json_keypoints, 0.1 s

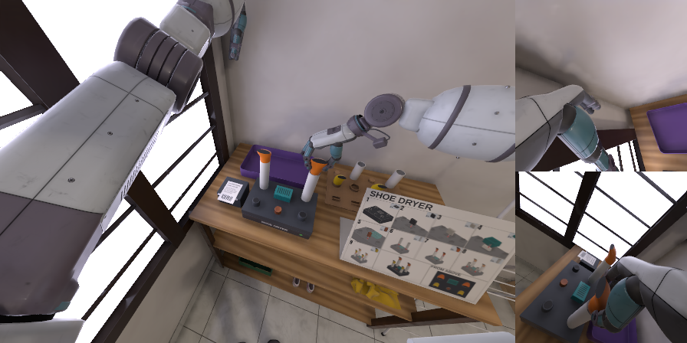R 573 -245 278, 1 -1 -100, 41 91 0, 33, tips 22 30 153, 34 83 155, 9 84 155. L 924 47 549, -26 22 -94, -96 -4 26, 119, tips 21 14 152, 30 -130 154, 6 -130 154. Base. Camera 132 -4 712, 69 -3 -72, -5 -100 0
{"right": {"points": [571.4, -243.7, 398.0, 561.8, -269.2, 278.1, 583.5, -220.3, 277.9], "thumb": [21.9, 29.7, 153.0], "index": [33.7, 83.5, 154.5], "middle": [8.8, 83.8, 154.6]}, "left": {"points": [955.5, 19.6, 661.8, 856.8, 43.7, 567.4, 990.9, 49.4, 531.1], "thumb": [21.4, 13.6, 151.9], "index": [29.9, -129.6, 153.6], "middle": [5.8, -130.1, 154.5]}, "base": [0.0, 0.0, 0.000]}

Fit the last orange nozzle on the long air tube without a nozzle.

{"right": {"points": [571.3, -243.6, 388.3, 564.7, -262.3, 268.4, 580.5, -226.9, 268.3], "thumb": [22.9, 48.5, 148.9], "index": [32.5, 75.1, 152.5], "middle": [8.1, 74.2, 151.4]}, "left": {"points": [955.5, 19.5, 661.6, 856.8, 43.6, 567.2, 990.9, 49.4, 530.9], "thumb": [21.4, 13.5, 151.9]}, "base": [-0.1, -0.1, 0.000]}
